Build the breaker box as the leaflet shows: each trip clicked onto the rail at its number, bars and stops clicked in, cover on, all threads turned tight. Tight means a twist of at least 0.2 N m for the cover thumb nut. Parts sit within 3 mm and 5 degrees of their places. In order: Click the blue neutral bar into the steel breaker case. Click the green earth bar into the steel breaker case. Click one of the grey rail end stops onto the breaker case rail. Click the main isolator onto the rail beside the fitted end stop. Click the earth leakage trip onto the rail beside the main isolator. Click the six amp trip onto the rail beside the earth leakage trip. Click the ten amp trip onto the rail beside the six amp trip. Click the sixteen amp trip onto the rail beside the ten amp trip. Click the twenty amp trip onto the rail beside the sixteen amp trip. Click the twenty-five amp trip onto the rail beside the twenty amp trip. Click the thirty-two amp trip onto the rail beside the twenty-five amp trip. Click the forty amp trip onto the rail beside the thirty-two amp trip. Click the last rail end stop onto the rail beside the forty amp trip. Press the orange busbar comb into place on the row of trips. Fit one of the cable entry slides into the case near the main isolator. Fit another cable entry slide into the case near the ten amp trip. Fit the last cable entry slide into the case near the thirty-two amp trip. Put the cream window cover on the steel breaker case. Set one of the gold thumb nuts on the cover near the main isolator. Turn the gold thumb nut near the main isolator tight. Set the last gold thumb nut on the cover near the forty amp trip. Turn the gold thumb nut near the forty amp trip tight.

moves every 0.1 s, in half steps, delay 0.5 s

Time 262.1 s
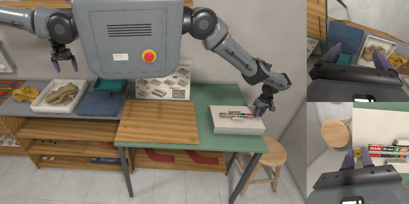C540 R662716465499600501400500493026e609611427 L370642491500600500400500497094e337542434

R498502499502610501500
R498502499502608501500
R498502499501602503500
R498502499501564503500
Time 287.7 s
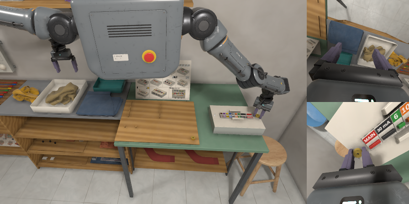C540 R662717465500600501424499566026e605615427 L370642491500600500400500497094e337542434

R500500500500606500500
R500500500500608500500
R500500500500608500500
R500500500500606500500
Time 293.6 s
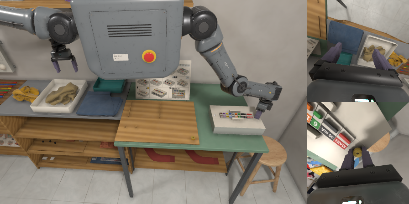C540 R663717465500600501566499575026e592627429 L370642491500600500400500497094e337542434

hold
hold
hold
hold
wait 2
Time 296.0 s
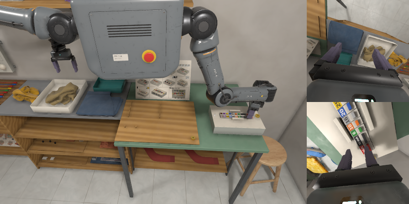C540 R642708459501600501532499595040e575636422 L370642491500600500400500497094e337542434

R382504464499428502500e428474404
R385506467499430502500e432462392
R388508466500432500500e450444377
R395512470502436501500e489426360
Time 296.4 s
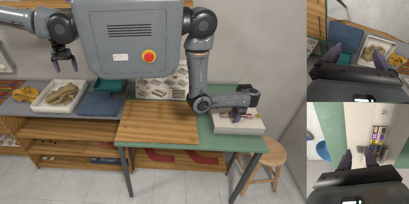C540 R617709452501600501479499598040e551642418 L370642491500600500400500497094e337542434

R399520470502438501500e513418371
R397530469502438501500e522418393
R390536470502436501500e537424413
R405532472502444501500e549440439
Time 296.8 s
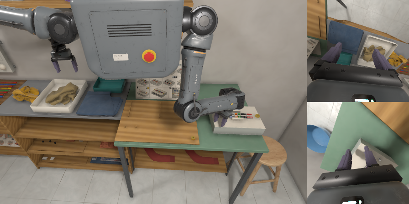C540 R592710444500600500433500574040e534637398 L370642491500600500400500497094e337542434

R428526475500456500500
R457516484500474500500
hold
R496502500502498501500
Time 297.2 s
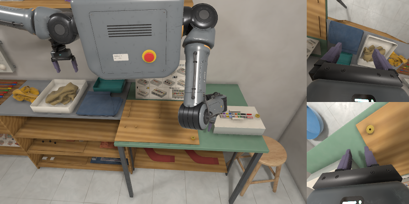C540 R572714438500600501409500540040e535620371 L370642491500600500400500497094e337542434

hold
R500500500
R502514501498500499500
R502538501
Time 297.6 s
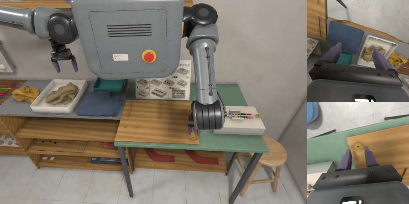C540 R556719433500600500400499508040e544611362 L370642491500600500400500497094e337542434

R502550501
R501550498
R500534500
hold
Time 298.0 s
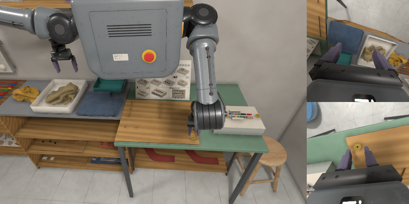C540 R556720433499600501400499508040e544611362 L370642491500600500400500497094e337542434

R500502500
R500500500500500500460
hold
hold
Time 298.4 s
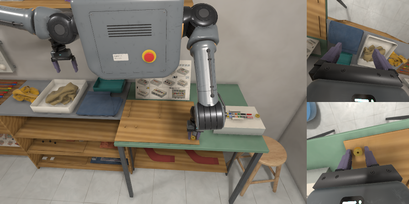C540 R556730433500600500400500508040e547615366 L370642491500600500400500497094e337542434

hold
hold
hold
hold
hold
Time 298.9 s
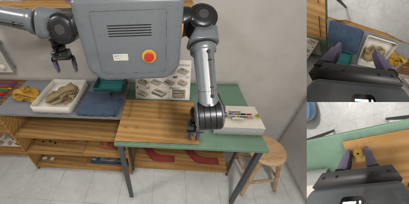C540 R556731433500600500400500508036e547616366 L370642491500600500400500497094e337542434

R504470502500492500500
R508444506500482500500
R521452517500458500500
R531470528500434500500
R536478535500424500500
R535480534500422500500
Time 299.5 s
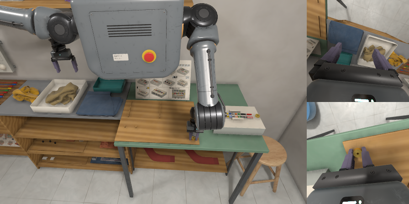C540 R556731433500600500400500508025e547616366 L370642491500600500400500497094e337542434

R534480532500422500500
R534480532500422500500
R534480532500422500500e576496541
R534480532500422500500
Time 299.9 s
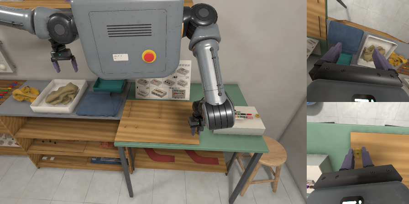C540 R560721437500600501403500477025e556613365 L370642491500600500400500497094e337542434

R534480532500424500500
R536480531498424499500
R535480530498422499500
R534482532500422500500e565476551
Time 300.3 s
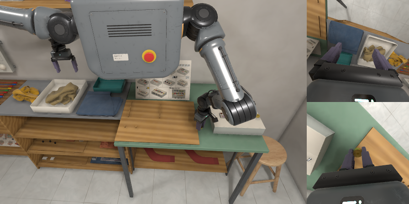C540 R568717444500600501433501426025e575613372 L370642491500600500400500497094e337542434

R536486532500424500500e556476551
R534492532500424500500e553476552
R536494532500422500500e550474553
R534496532499422502500e546472553
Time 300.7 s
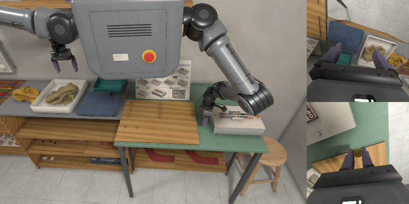C540 R575712451500600500486500401025e592610382 L370642491500600500400500497094e337542434

R534494532500424500500e539470552
R536494532500424500500e536472550
R534496532500422500500e532474549
R532498531500426500500e525476545
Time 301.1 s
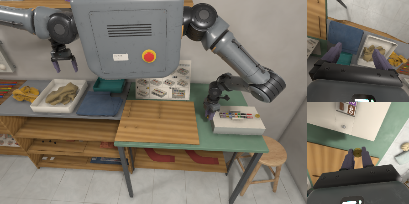C540 R583709458500600500544500410025e605604394 L370642491500600500400500497094e337542434

R523510522502446501500e511492532
R515522514502468501500
R506518505500484500500
hold
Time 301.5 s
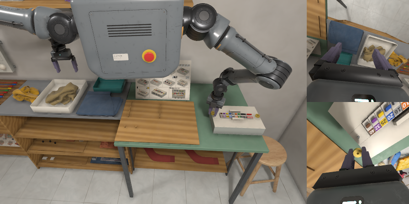C540 R591708465500600500587500450025e614598405 L370642491500600500400500497094e337542434

hold
hold
hold
R499508497
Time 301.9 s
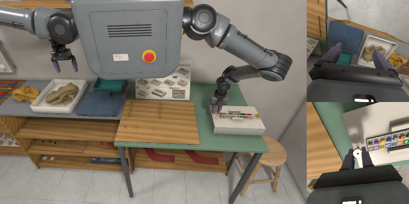C540 R596711470500600500599500490025e617596413 L370642491500600500400500497094e337543434

R498516495
R497516496
R500510500
R500512500
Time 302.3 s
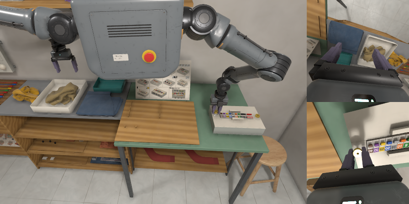C540 R596711470500600500600500492025e617597413 L370642491500600500400500497094e337542434

R500514500
hold
hold
hold
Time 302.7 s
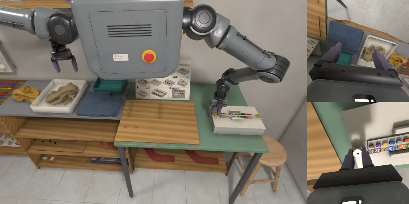C540 R596713470500600500600500492025e616598413 L370642491500600500400500497094e337542434

R500502500500508500500
R500502500500544500500
R500502500500584500500e472532471
R500502500500604500500
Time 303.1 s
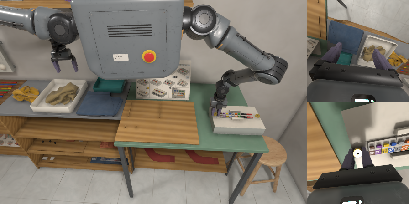C540 R596716470500600500600500492025e615600413 L370642491500600500400500497094e337542434

R500502500500608500500
R500502500499608502500
R500502500499608502500e450544470
R501502498500606500500
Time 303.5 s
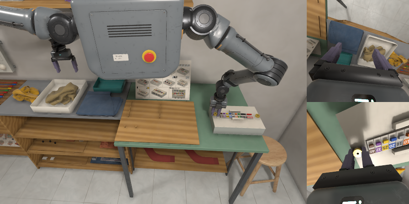C540 R596716470500600500595500470025e614601412 L370642491500600500400500497094e337543434

R501502498500606500500
R501502498499608502500
R501502498499608502500e437546483
R501502498500606500500
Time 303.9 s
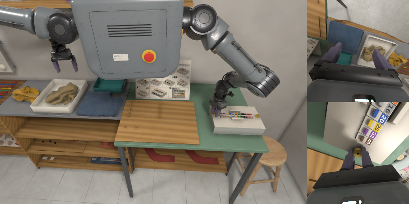C540 R596716470500600500544500410024e606609405 L370642491500600500400500497094e337542434

R501502498500606500500
R501502498500608500500
R501502498500608500500e426540502
R499502497500606500500
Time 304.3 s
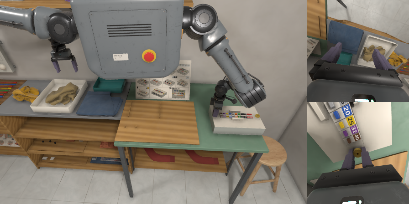C540 R596716470500600500466500406024e595618400 L370642491500600500400500497094e336542434

R499502497500606500500
R499502497501606503500
R499502497501606503500
R499502497500608500500
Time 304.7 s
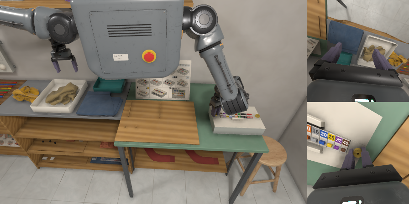C540 R596716470500600501409500460024e581627398 L370642491500600500400500497094e337542434

R499502497500608500500
R499502497499606502500
R499502497499600502500
R499502497500562500500
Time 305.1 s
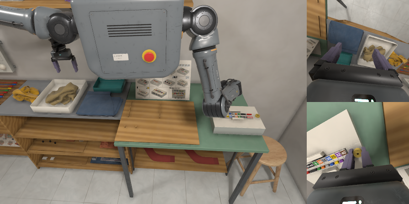C540 R596716470500600501407500537024e565635400 L370642491500600500400500497094e337542434

R499502497502522501500
hold
hold
R499502497499500502510
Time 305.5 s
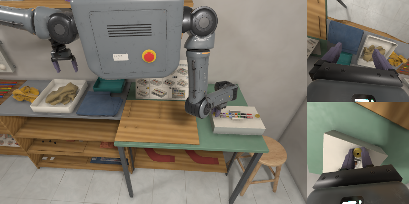C540 R596716470501600500462500593024e548640406 L370642491500600500400500497094e336542434

R499502497499500502509
hold
hold
R501500503500492500500
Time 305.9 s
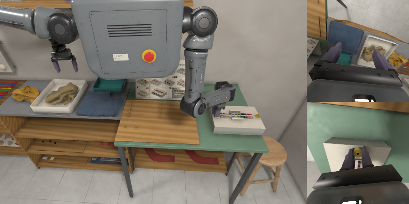C540 R596716470501600501480499598024e542640408 L371642491500600500400500497094e337542434

R499500502501456498500
R500500500501418498500
R503500499500400500500
R502500501500396500500
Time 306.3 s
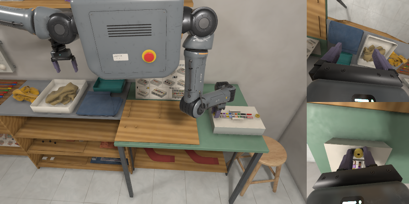C540 R596716469500600500481500598034e542640408 L370642491500600500400500497094e336542434

R500500500500398500500
R499500497499398502500
R500500500499398502500
R500500500502398501500
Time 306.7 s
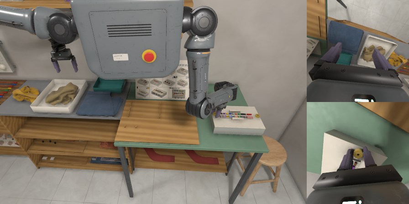C540 R596716470501600501442500581033e548639405 L370642491500600500400500497094e336542434

R500500500502398501500
R500500500500398500500e566466496
R500498500500398500500
R498500499500398500500
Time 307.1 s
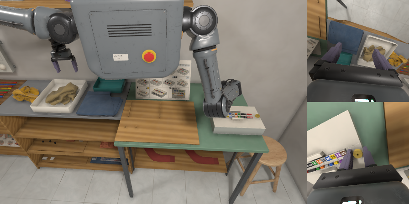C540 R596716470500600500401500516033e565635400 L370642491500600500400500497094e337542434

R500500500500398500500
R501498503500398500500e556462513
R500498500500396500500
R500500500502398501500
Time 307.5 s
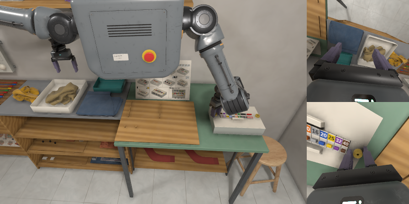C540 R596716470500600501419500442033e581627397 L370642491500600500400500497094e337542434

R500500500502398501500e548462521
R500500500500398500500
R500500500500398500500
R502498501500404500467
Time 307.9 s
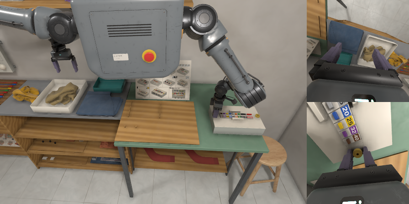C540 R596716470500600500484500401033e595618400 L370642491500600500400500497094e337542434

R500500500500440500500
R500500500
hold
R500500500500500500500
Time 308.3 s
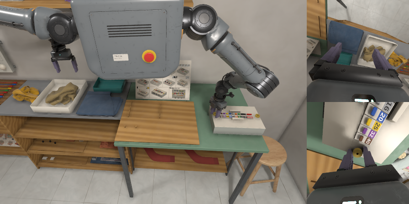C540 R596716470500600500558500419033e606610404 L370642491500600500400500497094e337543434

hold
R500500500500508500500e493506492
R500500500500544500500e480520482
R500500500500584500500
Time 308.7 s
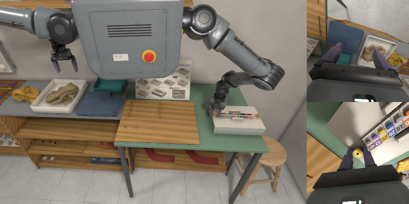C540 R596716470500600500583500445031e611604409 L370642491500600500400500497094e337542434

R500500500500604500500
R500500500500606500500e452542471
R501500498500606500500
R501500498499606502500
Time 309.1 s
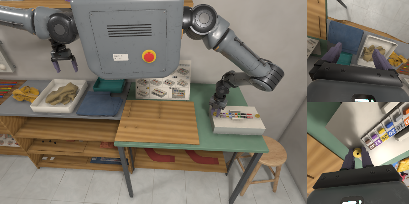C540 R596716470500600500579500439024e611605408 L370642491500600500400500497094e337542434

R501500498499606502500e442542481
R501500498500606500500
R501500498500606500500
R502500496499606502500
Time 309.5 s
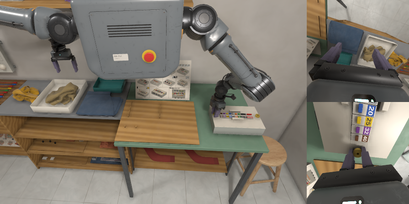C540 R596716470500600500515500401024e602613402 L370642491500600500400500497094e337542434

R502500496499606502500e428540499
R502500496500606500500
R500500496500606500500
R500500496499606502500
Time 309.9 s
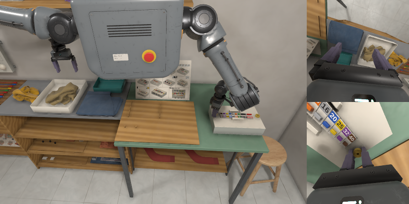C540 R596716470500600501439500421024e590622398 L370642491500600500400500497094e337542434

R500500496499606502500
R499500497499606502500
R499500497499606502500
R499500497499606502500
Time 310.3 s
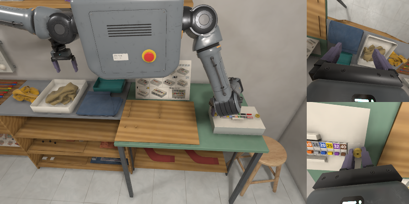C540 R596716470500600501401500490024e575630398 L370642491500600500400500497094e336542434

R497500496499606502500
R497500496501606503500
R496500498501606503500
R496500498499606502500
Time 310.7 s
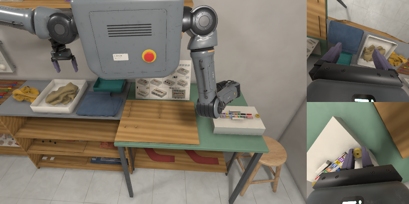C540 R596716470500600501424500565024e559637402 L370642491500600500400500497094e337542434

R496500498499606502500
R498500499502606501500
R498500499502606501500
R498500499501598503500
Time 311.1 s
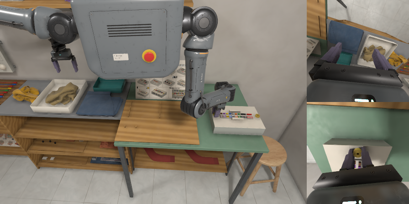C540 R596716470501600501495500600024e543640407 L370642491500600500400500497094e337542434

R498500499501562503500e489502508
R497500501500522500500
hold
hold
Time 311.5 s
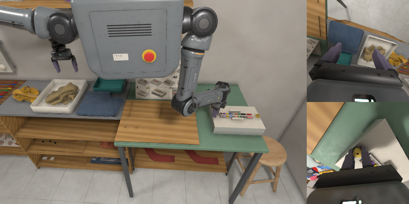C540 R596716470501600500568500573024e533640411 L370642491500600500400500497094e336542434

R498500499500498500510
R498500499500498500509
hold
hold
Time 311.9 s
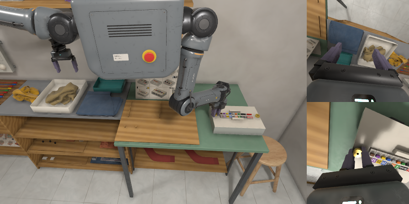C540 R596716470500600500591500542024e530640412 L371642491500600500400500497094e337543434

hold
hold
R503498504500492500500
R501500503500456500500
R501500503500416500500
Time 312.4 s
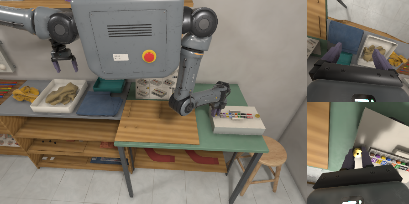C540 R596716469500600500591500542030e530640412 L370642491500600500400500497094e337542434

R502500501500400500500
R502498501500398500500
R500500500502398501500
R500500500502398501500
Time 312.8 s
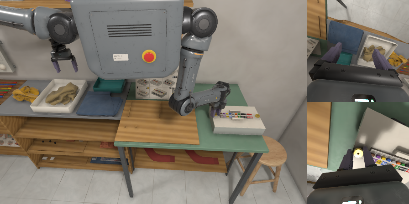C540 R596716469500600500588500548033e530640412 L370642491500600500400500497094e337542434

R500500500500396500500e556496480
R500500500500398500500
R503500499500398500500
R500500500500398500500
